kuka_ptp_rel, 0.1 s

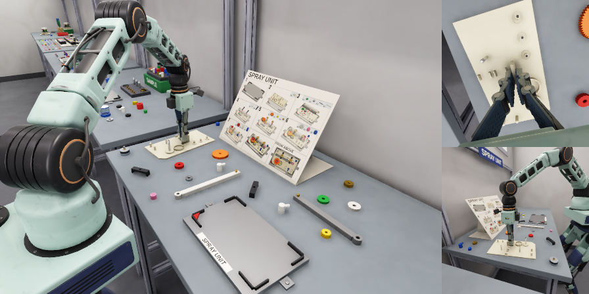R joints -31 54 -2 68 1 59 37, 574 306 39, -1 -1 -100, -15 -99 1, 5. Torso joints 380. Base. Camera -78 -480 525, 66 59 -47, 66 -75 -1

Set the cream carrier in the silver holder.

PTP_REL {A1 0.00, A2 -0.52, A3 -0.01, A4 0.08, A5 -0.01, A6 0.40, A7 -0.01}
GRIP(0.0)
